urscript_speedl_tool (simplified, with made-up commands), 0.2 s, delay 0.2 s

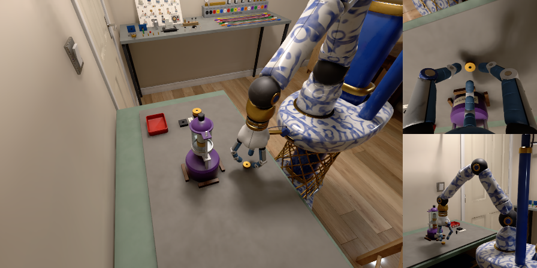R 144 507 400, 0 100 0, -46 0 -89, 38, tips 0 -27 147, 24 13 147, -23 13 147. Base. Camera 567, -2 70 71, 100 2 0

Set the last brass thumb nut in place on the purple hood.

speedl(in_tool([-0.003, 0.001, 0.062, 0.00, 0.00, 0.00]), a=5)
rq_move(187)
set_thumb([0.000, 0.000, 0.000])
set_index([0.000, 0.000, 0.000])
set_middle([0.000, 0.000, 0.000])
set_base([0.000, 0.000, 0.00])
